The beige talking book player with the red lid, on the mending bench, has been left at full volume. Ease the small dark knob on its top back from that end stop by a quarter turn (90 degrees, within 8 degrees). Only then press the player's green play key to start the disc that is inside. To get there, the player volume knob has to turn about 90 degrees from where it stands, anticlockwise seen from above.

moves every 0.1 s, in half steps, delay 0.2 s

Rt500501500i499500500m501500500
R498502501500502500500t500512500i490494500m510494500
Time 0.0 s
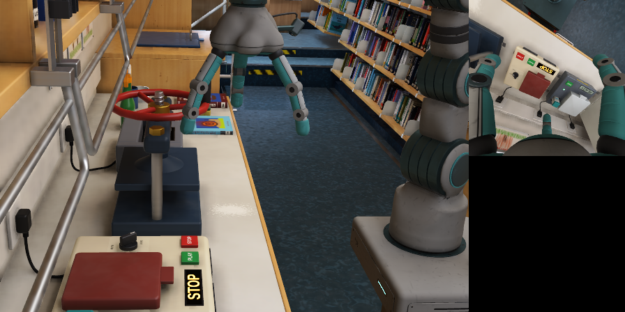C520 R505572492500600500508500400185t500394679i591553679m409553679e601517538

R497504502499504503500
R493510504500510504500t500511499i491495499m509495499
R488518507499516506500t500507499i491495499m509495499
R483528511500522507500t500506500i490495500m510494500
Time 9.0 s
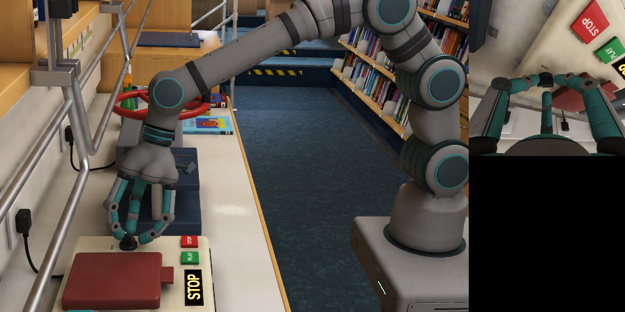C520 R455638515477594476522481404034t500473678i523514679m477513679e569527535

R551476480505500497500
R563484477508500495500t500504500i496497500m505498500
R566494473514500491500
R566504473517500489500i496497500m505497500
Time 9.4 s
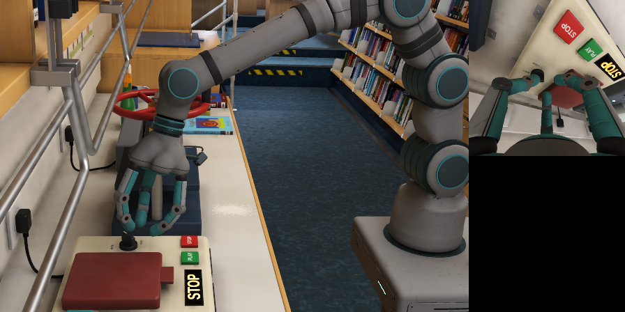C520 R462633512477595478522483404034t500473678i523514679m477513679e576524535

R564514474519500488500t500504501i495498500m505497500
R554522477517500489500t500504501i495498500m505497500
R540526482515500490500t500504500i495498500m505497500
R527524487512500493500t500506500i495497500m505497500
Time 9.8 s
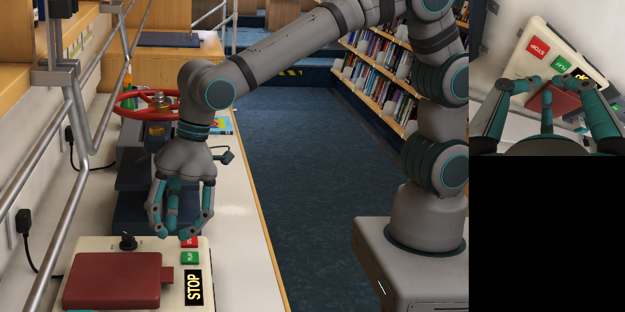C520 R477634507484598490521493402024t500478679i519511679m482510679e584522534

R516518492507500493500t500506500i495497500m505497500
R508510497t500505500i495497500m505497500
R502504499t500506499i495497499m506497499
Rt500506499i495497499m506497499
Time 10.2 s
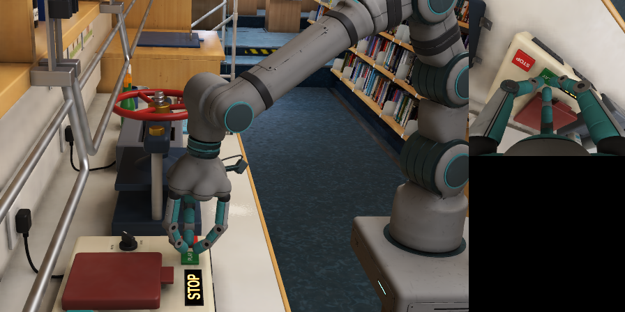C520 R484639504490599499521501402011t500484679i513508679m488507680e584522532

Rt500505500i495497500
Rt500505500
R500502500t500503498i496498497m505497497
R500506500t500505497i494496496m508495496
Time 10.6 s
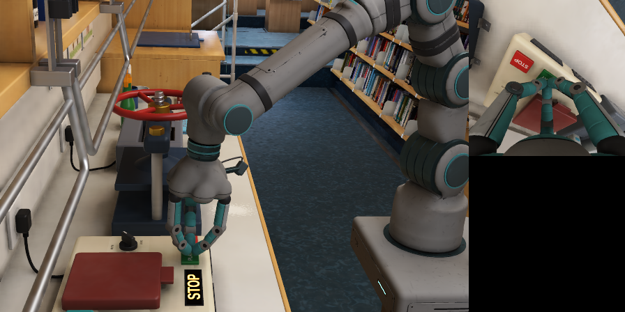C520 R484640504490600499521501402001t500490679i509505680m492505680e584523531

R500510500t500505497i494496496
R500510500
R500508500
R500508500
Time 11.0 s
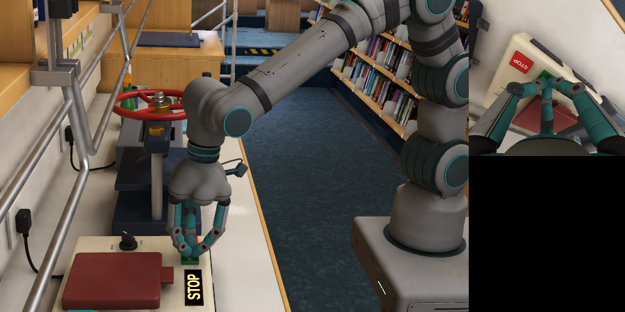C520 R484641504490600499521501402000t500490679i509505680m493504680e583523531

R500508500
R501508502
R501508502t500505498m506497496
R500512500
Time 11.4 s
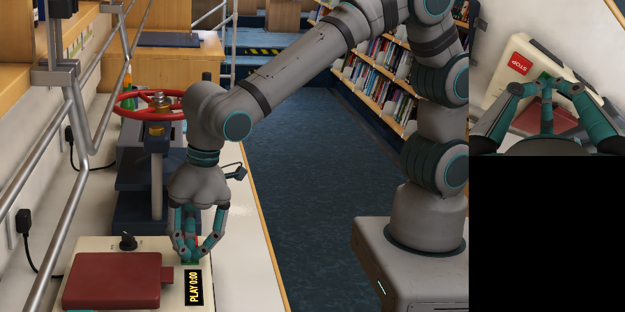C520 R484642504490600499521501402000t500490679i509504680m493504680e583523531

R500500500t500504498i495497497
hold
hold
hold
hold
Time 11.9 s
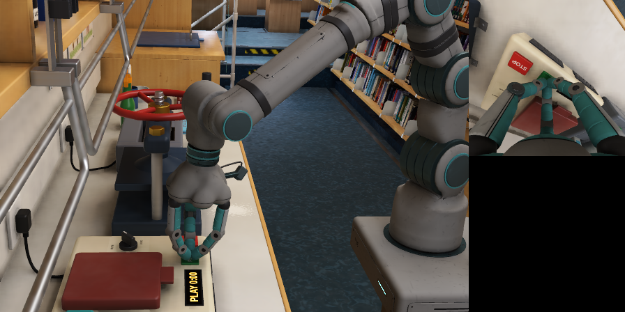C520 R484642504490600499521501402000t500490680i508504679m492505680e583523531

Rm506497496
R500500500
R501492502
R501484502i496497497
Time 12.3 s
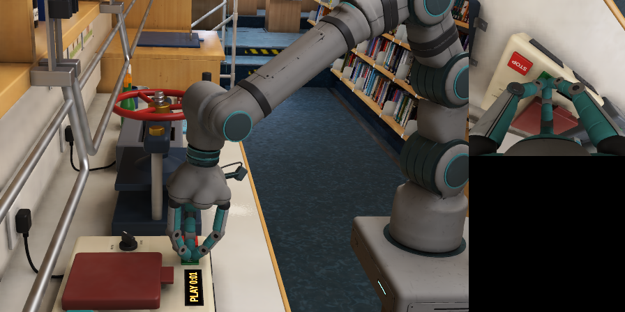C520 R484642504490600499521501402000t500490680i508504679m492505680e583523531

R500476500m505496497
R499470498
R499478498
hold
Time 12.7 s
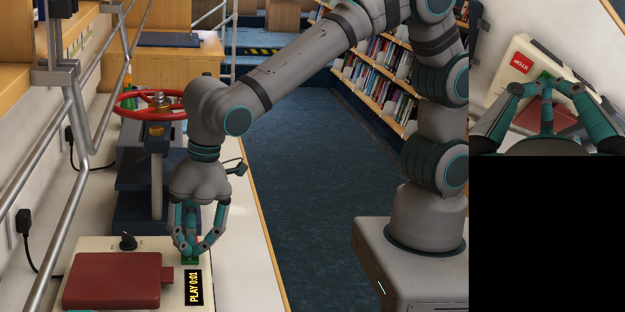C520 R484639504490600499521501402000t500491679i509505679m492505680e584523531

hold
R500486500t500502498i497497498m504497497
R503468501t500480506i517509506m484509506
R515442502t500437509i556532509m444532509
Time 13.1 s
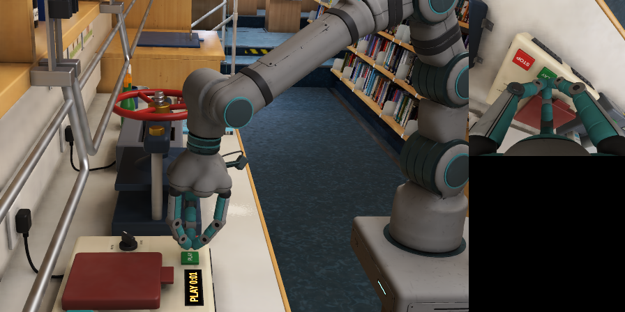C520 R484637504490600499521501402000t500491679i509505679m492505680e585522532

R528422503t500413502i575544503m426543503
R540414503t500428494i562536497m432540494
R550420504502500499500t500459490i540523489m459524489
R557424504t500483494
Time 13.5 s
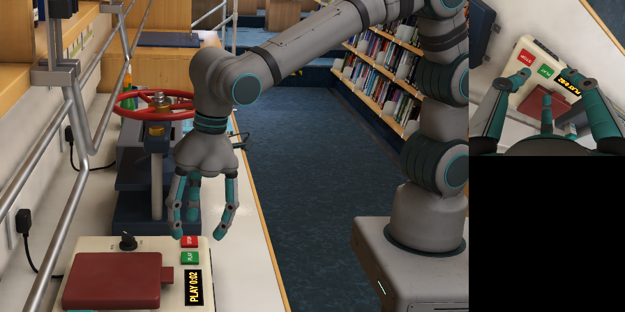C520 R487624505490599499521501402103t500435689i553529690m449529690e592520535

R563430505
R560440505t500498499
R553450505i500501500
R538466504t500501500
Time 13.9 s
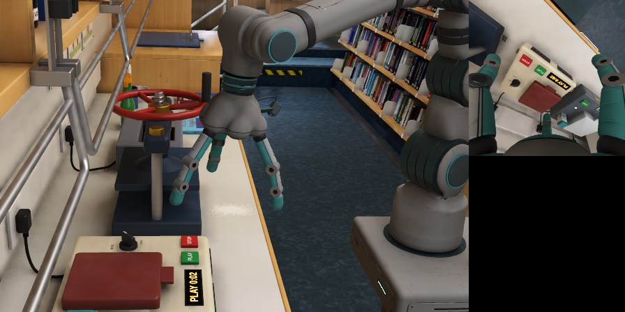C520 R500608506489599499521501402185t500393679i591552679m409553679e606517542

R523480502
R512492500m501500500
hold
hold
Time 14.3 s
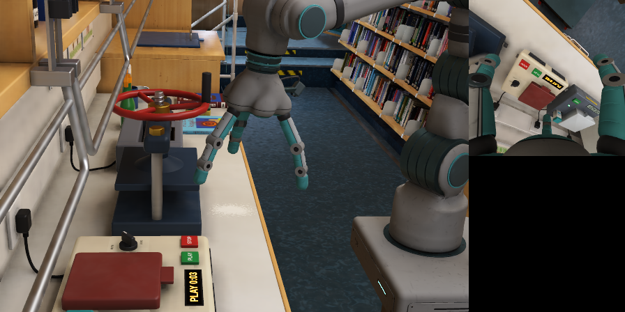C520 R509599506489599499521502402185t500394679i592553679m408553679e615517547

hold
hold
hold
hold
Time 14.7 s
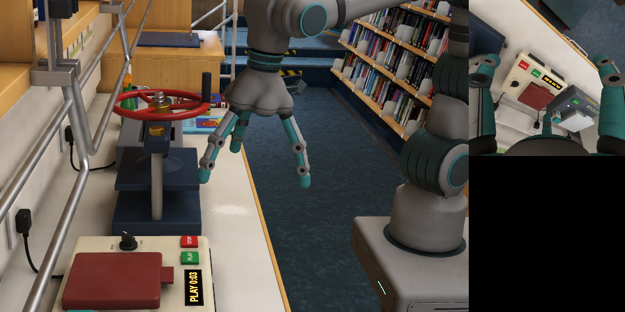C520 R509599506490600499521501402185t500394679i592553679m409553679e615517547

hold
hold
hold
hold
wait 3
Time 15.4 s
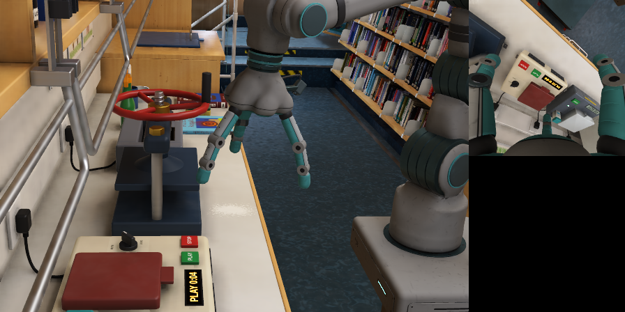C520 R509599506490600499521501402185t500394679i592553679m409553679e615517547

hold
hold
hold
hold
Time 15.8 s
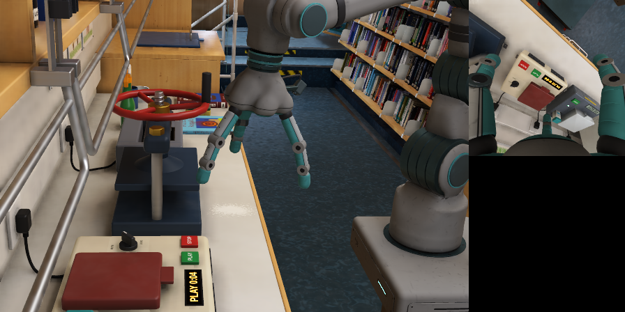C520 R509599506490600499521501402185t500394679i592553679m409553679e615517547

done
